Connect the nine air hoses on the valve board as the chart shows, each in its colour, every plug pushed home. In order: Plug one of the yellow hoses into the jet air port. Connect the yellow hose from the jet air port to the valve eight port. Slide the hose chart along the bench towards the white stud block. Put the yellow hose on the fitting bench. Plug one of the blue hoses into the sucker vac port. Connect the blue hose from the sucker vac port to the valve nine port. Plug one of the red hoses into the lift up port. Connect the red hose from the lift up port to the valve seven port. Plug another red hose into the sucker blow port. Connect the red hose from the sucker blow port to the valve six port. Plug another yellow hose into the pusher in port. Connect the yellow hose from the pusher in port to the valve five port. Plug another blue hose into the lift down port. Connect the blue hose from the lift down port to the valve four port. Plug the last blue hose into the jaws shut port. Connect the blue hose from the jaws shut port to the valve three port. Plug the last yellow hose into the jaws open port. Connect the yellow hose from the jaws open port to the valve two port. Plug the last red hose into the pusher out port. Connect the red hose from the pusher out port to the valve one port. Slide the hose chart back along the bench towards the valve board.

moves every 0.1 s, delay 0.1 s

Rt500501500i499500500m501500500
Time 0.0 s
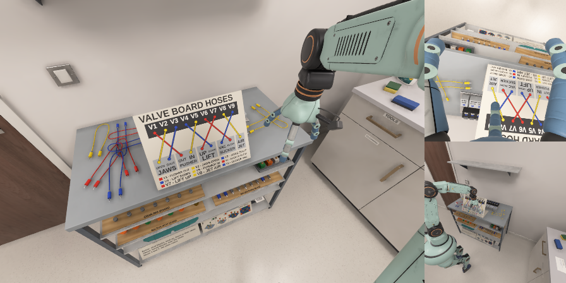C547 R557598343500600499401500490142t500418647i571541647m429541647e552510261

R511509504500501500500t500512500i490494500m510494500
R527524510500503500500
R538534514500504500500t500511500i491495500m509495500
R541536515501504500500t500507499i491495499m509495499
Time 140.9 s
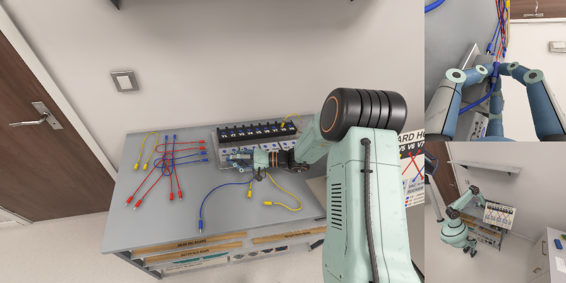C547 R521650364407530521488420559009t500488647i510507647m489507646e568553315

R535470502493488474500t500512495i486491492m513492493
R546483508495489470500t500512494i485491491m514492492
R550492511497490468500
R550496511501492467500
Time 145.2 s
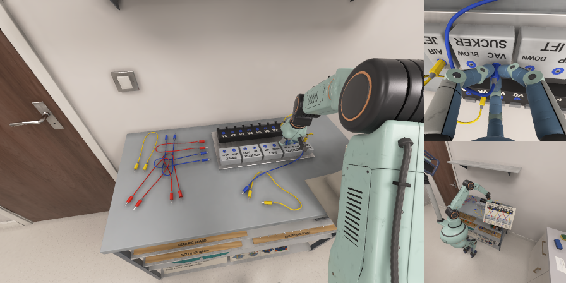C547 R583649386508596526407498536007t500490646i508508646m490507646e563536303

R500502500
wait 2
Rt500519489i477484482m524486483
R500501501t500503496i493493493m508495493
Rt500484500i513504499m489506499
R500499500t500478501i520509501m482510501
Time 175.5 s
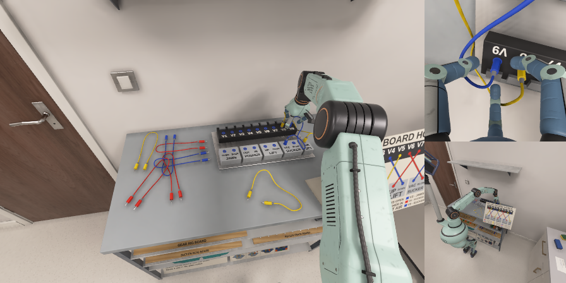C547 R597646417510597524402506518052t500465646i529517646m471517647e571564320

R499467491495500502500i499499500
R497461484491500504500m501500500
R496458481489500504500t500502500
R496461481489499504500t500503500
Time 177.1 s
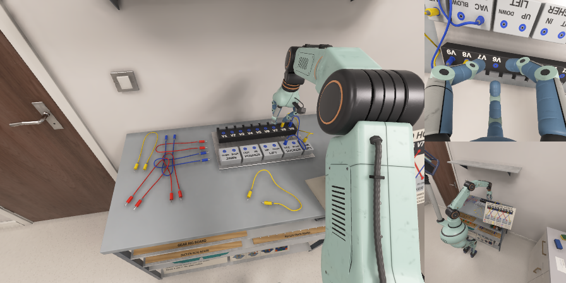C547 R568625396502600506402501521034t500475647i522513647m478512647e559542309

R451504478498503501500t500512495i487492494m514492494
R451505477498502501500t500501500i499500500m501500500
R452505477498502502500i502501502
R452504478499503502500
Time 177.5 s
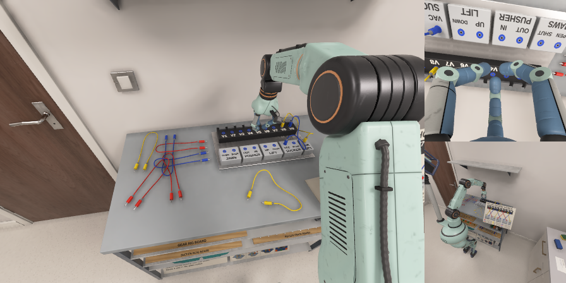C547 R547626386502600504403500525018t500482645i515508644m486508644e550534302

R452504477499503501500t500497501
R451505477
R451504478499502501500m499500500
R451505478498502501500
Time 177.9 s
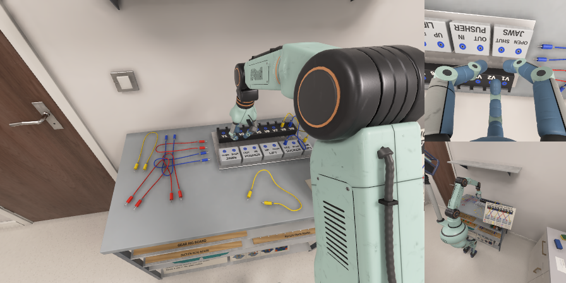C547 R526628376501600504404500529028t500478647i519511647m482511647e542530297

R452505477498502501500
R452504477499502501500
R451504477499502501500
R451504478499502501500
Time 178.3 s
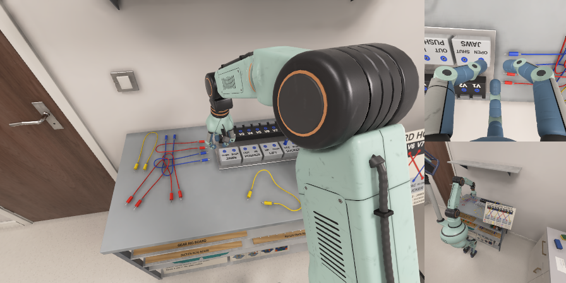C547 R505630366500600502405500532028t500478647i519511647m481511647e534528293

R451505478499502500500
R452505477499502500500
R452505477499502501500
R451504477500502501500
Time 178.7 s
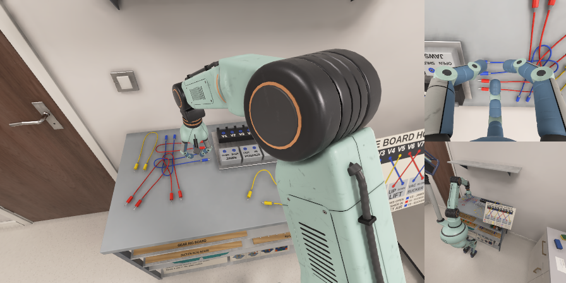C547 R484632356501600501406501535028t500478647i519511647m481511647e526529291

R451504477500502501500
R451504477499502501500
R452505478499502501500
R452505478500502501500
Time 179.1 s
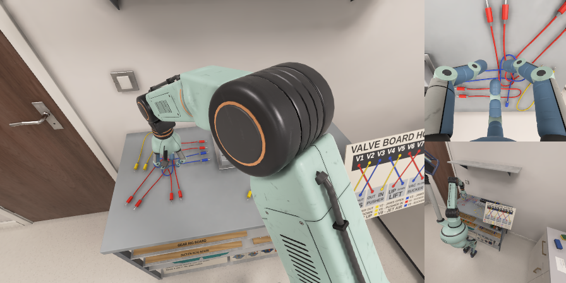C547 R462634347501600500407500538028t500478647i519511647m481511647e516532289

R452505477500502501500
R452507477
R453512478500502500500
R456520479
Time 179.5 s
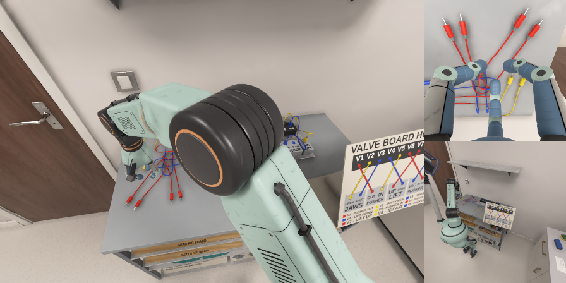C547 R441637337500600501408500540028t500478647i519511647m481511647e504538287

R458527481499502501500
R463534483
R470536486500501501500
R482523492
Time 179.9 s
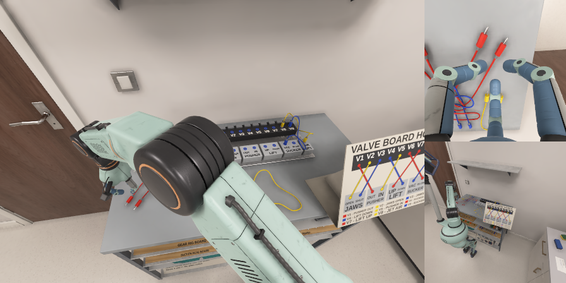C547 R424650329501600500410501543028t500478647i519511647m481511647e492549286

R494508497
R500500500
hold
R501502500t500501500i499500500m501500500
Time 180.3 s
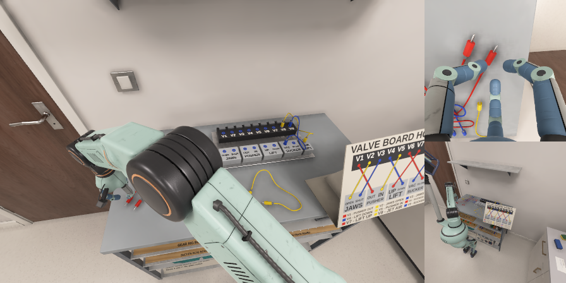C547 R421653328500600500410500543028t500478647i519511647m481511647e488554286

R503510498500499500500t500505498i495497498m505497498
R504518497500498500500t500501500i499500500m501500500
R503520498m500499500
R501517500m499501501
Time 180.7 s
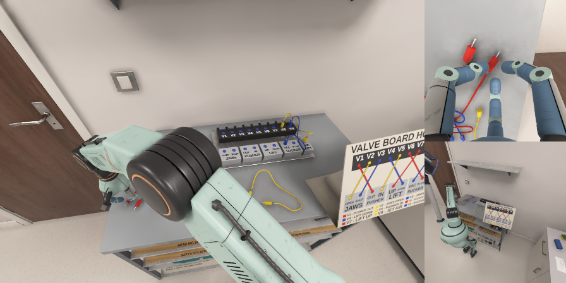C547 R422659327500600500409500541023t500480646i516509646m483510646e488555286

R501511500
R500505500
R500503500
hold
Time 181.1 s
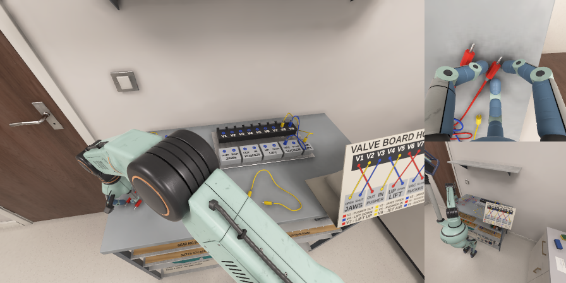C547 R422662327500600500409500541025t500480646i517510647m482511647e487556287

hold
Rt500505500i496497500m504497500
hold
Rm504497500
Rt500500501m504497500
Rt500505497i493496496m507496496
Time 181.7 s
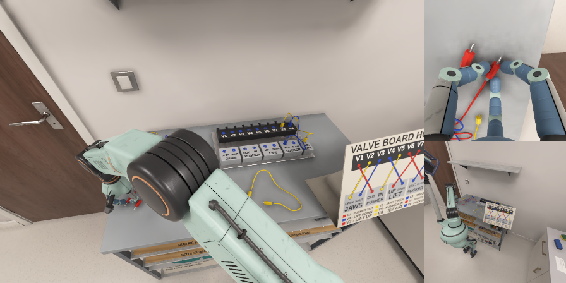C547 R422662327500600500409500541018t500483647i515509647m485509647e487556287

Rt500512494i486492492m514492492
Rt500517491i481489488m519489487
Ri487491492m516488489
Ri489491492m512490491
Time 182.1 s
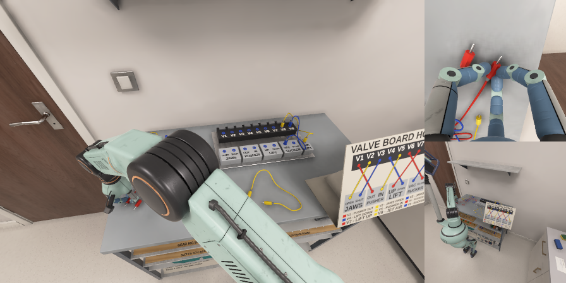C547 R422662327500600500409500541007t500485646i506506643m494507643e487557287

Rm511490492
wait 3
R500501501
R500500501
R500499500
R500494500
R500487501
R502474507500505501500
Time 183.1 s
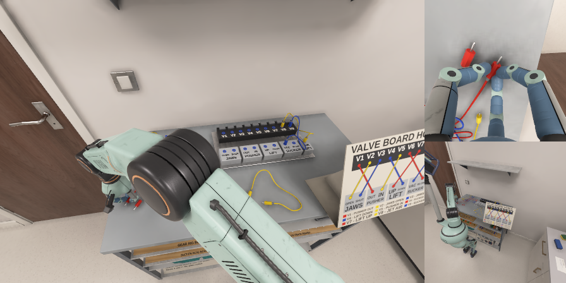C547 R423661327500600500409500541006t500485646i506507643m494507643e487556287

R505462512500511500500
R508456515500514500500
R507455516500514500500
R507456516501514502500
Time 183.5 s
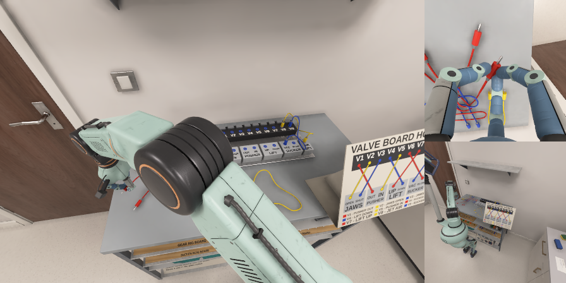C547 R425644332499600500417499555006t500485646i506507643m494507643e491550286

R507457515503514505500
R509457515505514507500
R509456515507514509500
R509456515507513509500
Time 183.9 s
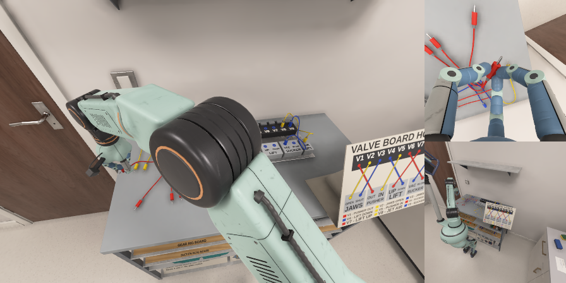C547 R428625339492599507431489571006t500485646i506507643m494507643e499541285

R510456515506513510500
R510457516506514510500
R511458516506514510500
R511458515506513510500
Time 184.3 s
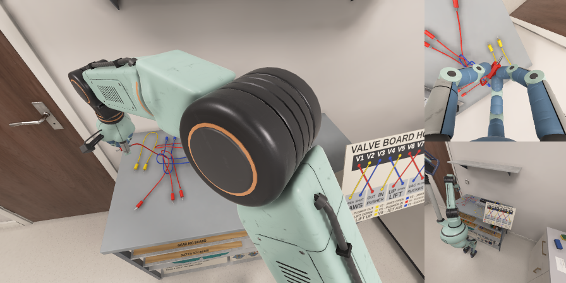C547 R432606346480596519449473582006t500485646i506507643m494507643e509530280

R511457516506513511500
R512457515506513511500
R513458514506513511500
R514458512505512512500
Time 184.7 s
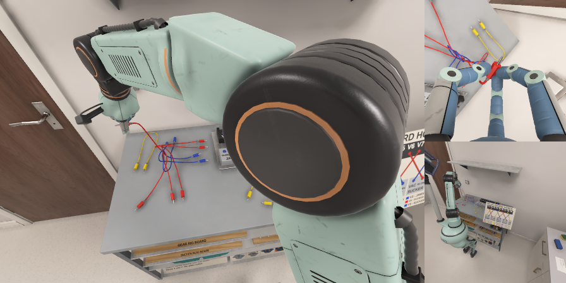C547 R436588353470590533472459587006t500485646i506507643m494507643e519522276

R515457509504512511500
R516456506503510508500
R517456504501508505500
R519457501499505501500
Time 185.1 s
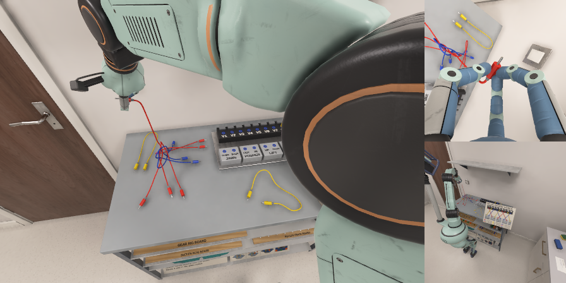C547 R443569357463583543492452587006t500485646i506507643m494507643e527516270

R520458499498502497500
R520459496497500495500
R519461495496500495500
R512476496
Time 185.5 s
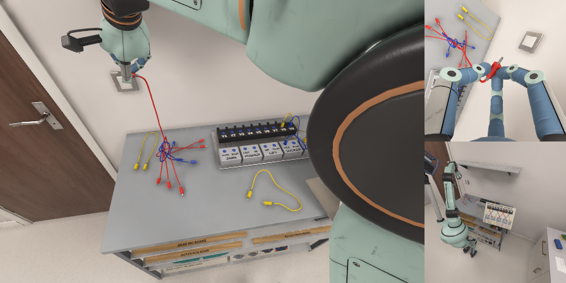C547 R452551356468585541493455589006t500485646i506507643m494507643e530515268

hold
R500500500
hold
hold
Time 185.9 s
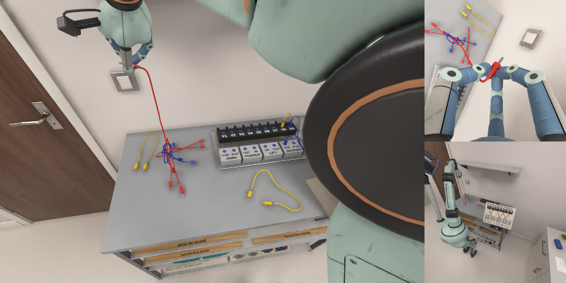C547 R454547356469587539493456590006t500485646i506507643m494507643e530515269

hold
hold
hold
hold
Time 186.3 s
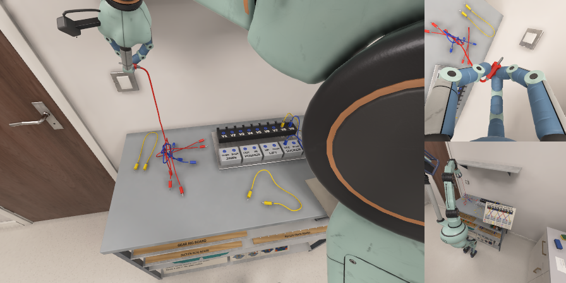C547 R454547356469587540493456590006t500485646i506507643m494507643e530515269

hold
hold
hold
hold
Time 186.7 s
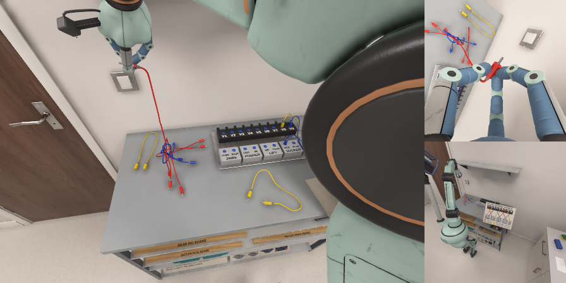C547 R454547356469587540493456590006t500485646i506507643m494507643e530515269

hold
hold
hold
hold
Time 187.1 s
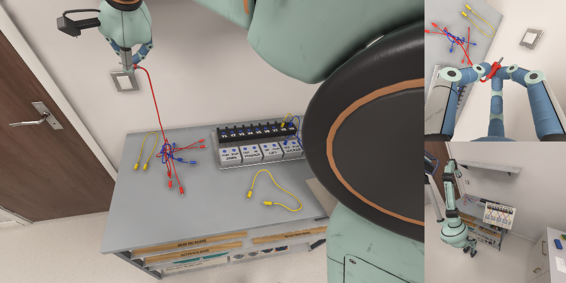C547 R454547356469587540493456590006t500485646i506507643m494507643e530515269

hold
hold
hold
hold
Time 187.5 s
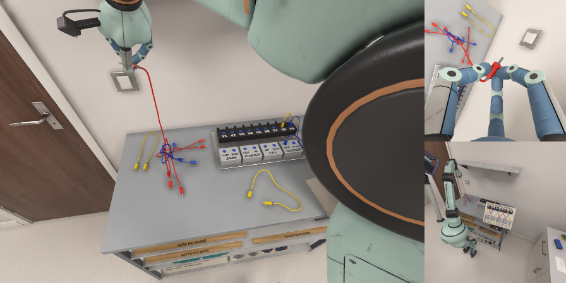C547 R454547356469587540493456590006t500485646i506507643m494507643e530515269

hold
hold
hold
hold
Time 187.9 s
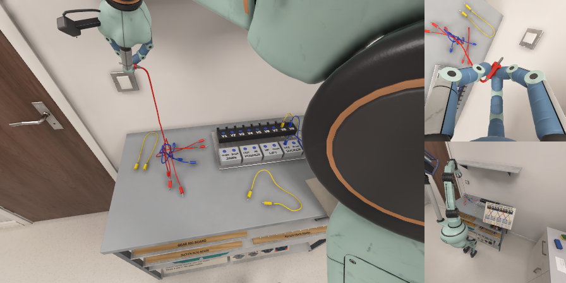C547 R454547356469587540493456590006t500485646i506507643m494507643e530515269

hold
hold
hold
hold
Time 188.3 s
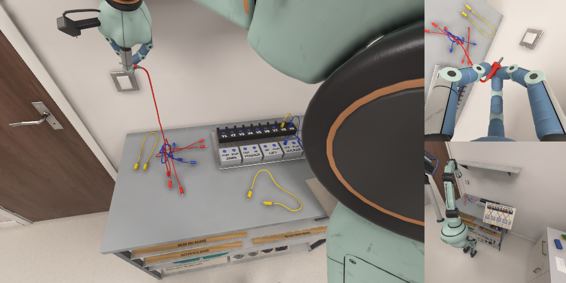C547 R454547356469587540493456590006t500485646i506507643m494507643e530515269

hold
hold
hold
hold
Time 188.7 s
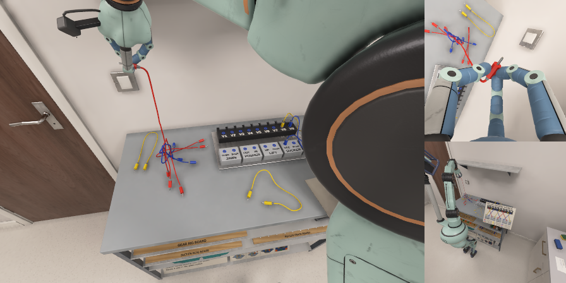C547 R454547356469587540493456590006t500485646i506507643m494507643e530515269

hold
hold
hold
hold
R501531499499500499500
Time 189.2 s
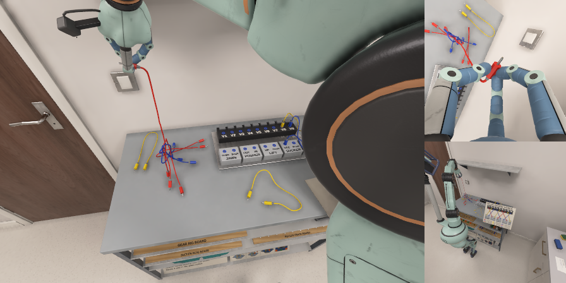C547 R454547356469587540493456590006t500485646i506507643m494507643e530515269

R502552498
R503508498499500499500
R503457497499500499500
R502484497498500499500
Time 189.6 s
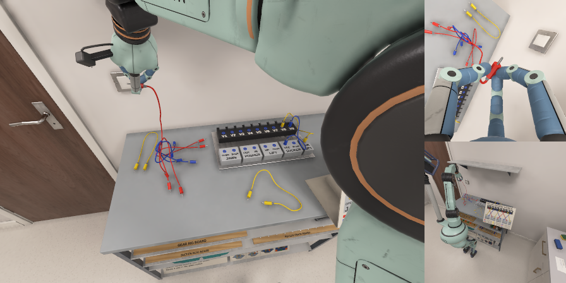C547 R454556355470587539492458590006t500485646i506507643m494507643e532514267

R502531498
R502503498499500499500
R503457496499500499500
R503485496498500499500
